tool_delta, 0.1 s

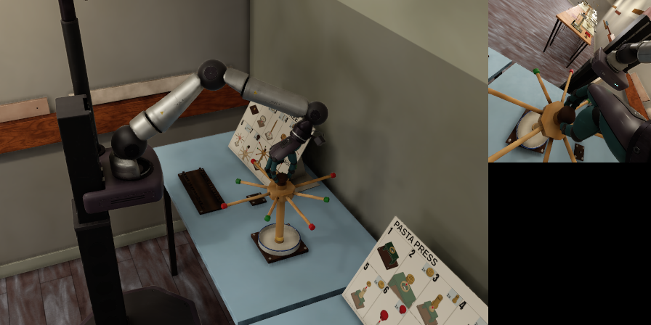R 119 1060 1520, 1 100 -1, -96 0 -29, 31, tips 14 23 124, 24 69 126, 6 69 125, -10 42 56, -22 42 51. Base. Camera 2115, 0 55 83, 100 0 0

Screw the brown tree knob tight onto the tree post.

R499499499500499506485t503521495i498487497m500490497r500500500l501499501 B500500500
